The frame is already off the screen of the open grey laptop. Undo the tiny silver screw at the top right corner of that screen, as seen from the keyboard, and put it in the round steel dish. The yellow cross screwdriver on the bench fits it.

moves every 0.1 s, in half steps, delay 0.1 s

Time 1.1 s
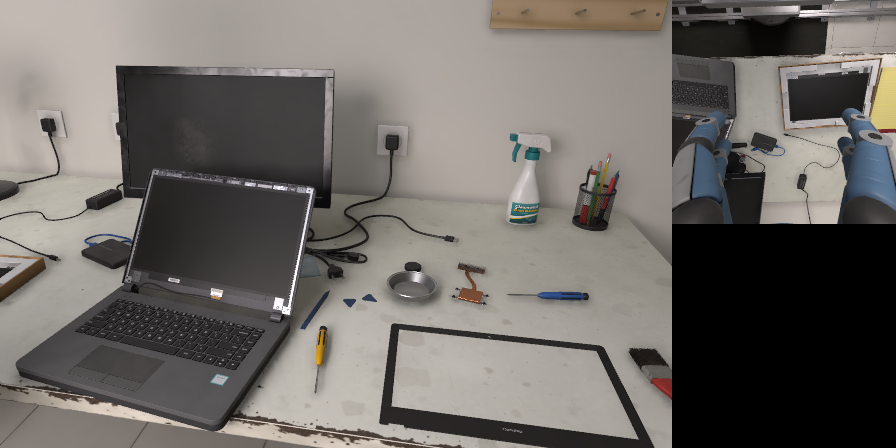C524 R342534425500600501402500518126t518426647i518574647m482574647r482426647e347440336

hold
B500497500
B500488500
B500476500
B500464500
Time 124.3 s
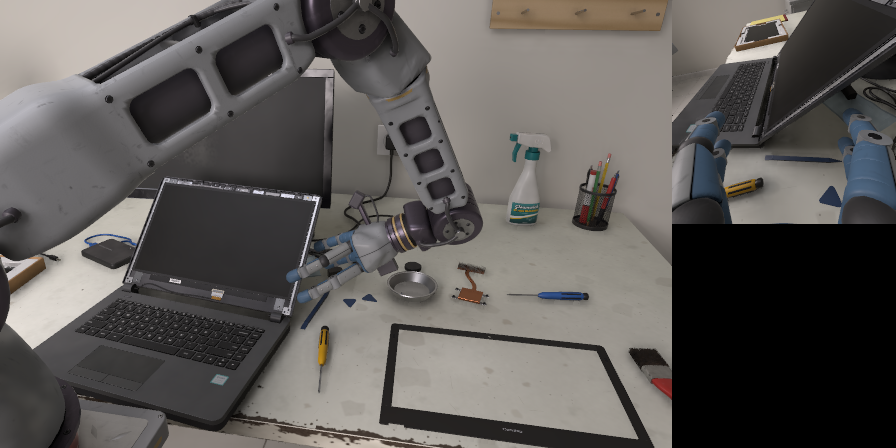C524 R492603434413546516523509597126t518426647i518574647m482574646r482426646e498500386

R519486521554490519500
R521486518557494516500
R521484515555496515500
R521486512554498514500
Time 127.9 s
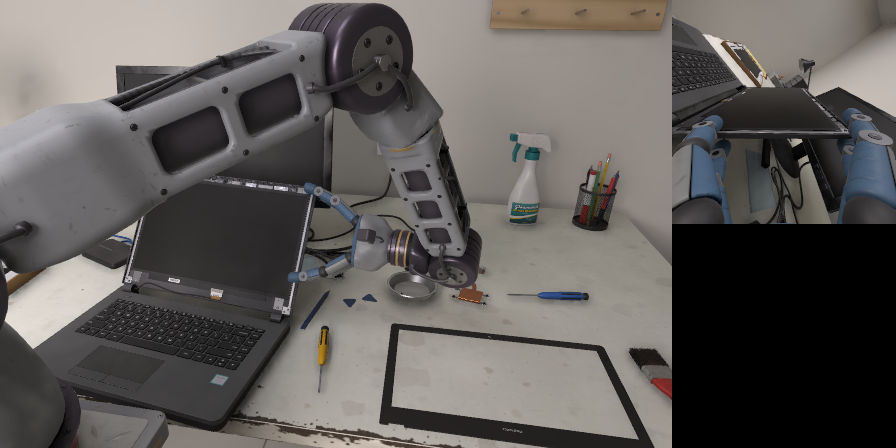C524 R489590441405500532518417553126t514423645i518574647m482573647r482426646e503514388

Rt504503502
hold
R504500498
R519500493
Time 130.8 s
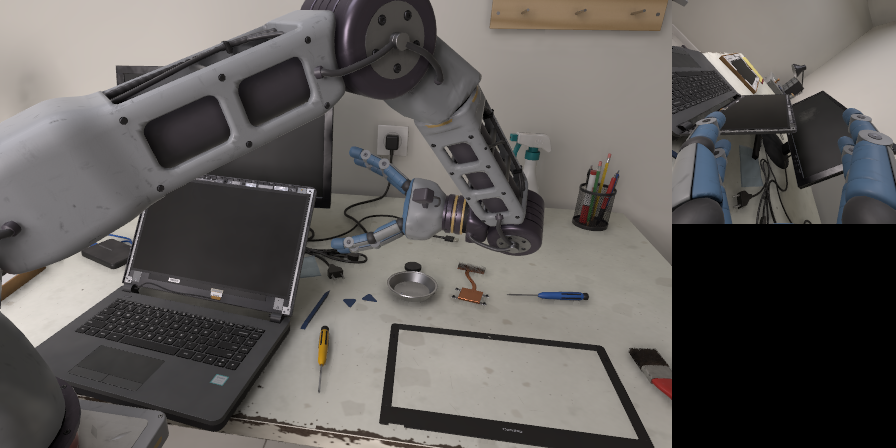C524 R507573434405500532519418555126t518426647i518574647m482574647r482426646e507508379

done
